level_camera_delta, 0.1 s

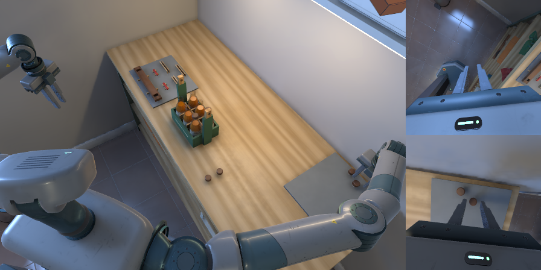R 655 960 425, 13 99 9, 53 0 -85, 42. L -576 775 678, 0 100 0, 35 0 94, 24. Base. Camera 1034, 0 83 56, 100 0 0

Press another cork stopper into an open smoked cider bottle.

R500514501 L500500500500500500500 B500500500
